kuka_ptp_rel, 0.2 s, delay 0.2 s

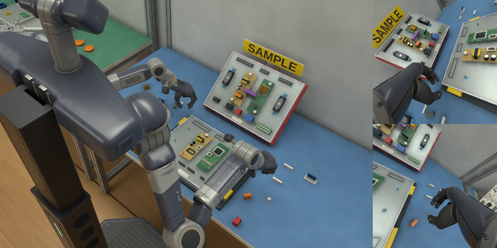R joints 105 42 -92 108 36 -65 12, 417 -403 952, 0 0 -100, 98 -21 0, 25, tips 15 27 124, 24 67 125, 6 67 125, -10 40 66, -21 39 59. L joints 25 33 -53 78 38 -62 -17, 545 54 905, 0 -2 -100, -74 68 -1, 23, tips 15 -28 124, 23 -66 126, 6 -66 125, -10 -40 66, -21 -39 60. Torso joints 688. Base. Camera -307 -677 1978, 52 44 -73, 65 -76 1

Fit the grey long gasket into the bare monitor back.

L: PTP_REL {A1 5.03, A2 -3.05, A3 2.18, A4 2.73, A5 -3.97, A6 -0.92, A7 2.30}
L: GRIP(24.3)
